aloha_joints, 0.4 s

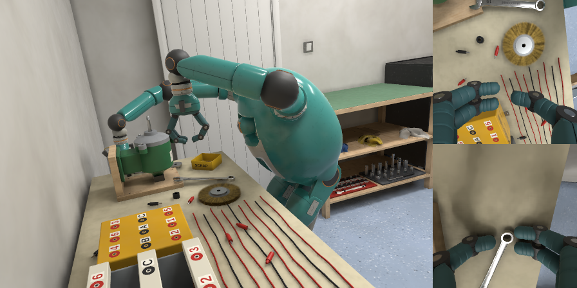R joints 120 43 -105 57 113 -72 120, 654 -165 799, 0 -1 -100, 8 -100 1, 22, tips 0 -20 129, 12 20 130, -12 19 130. L joints 115 86 -60 109 -70 105 -149, 456 280 1018, 0 0 -100, -92 38 0, 14, tips 0 16 130, 12 -15 131, -12 -15 131. Torso joints 378. Base. Camera 638 1173 1282, -27 -92 -29, -94 32 -12
[2.014, 1.510, -1.056, 1.904, -1.219, 1.835, -2.598, 0.11, 0.000, 0.016, 0.130, 0.012, -0.015, 0.131, -0.012, -0.015, 0.131, 2.092, 0.758, -1.829, 0.997, 1.970, -1.264, 2.088, 0.18, 0.000, -0.020, 0.129, 0.012, 0.020, 0.130, -0.012, 0.019, 0.130, 0.378, 0.000, 0.000, 0.000]

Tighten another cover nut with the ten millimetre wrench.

[2.014, 1.508, -1.056, 1.902, -1.220, 1.836, -2.599, 0.11, 0.000, 0.015, 0.129, 0.012, -0.015, 0.131, -0.012, -0.015, 0.131, 2.084, 0.750, -1.827, 0.976, 1.970, -1.266, 2.075, 0.19, 0.000, -0.021, 0.129, 0.012, 0.020, 0.131, -0.012, 0.020, 0.130, 0.378, 0.000, 0.000, 0.000]
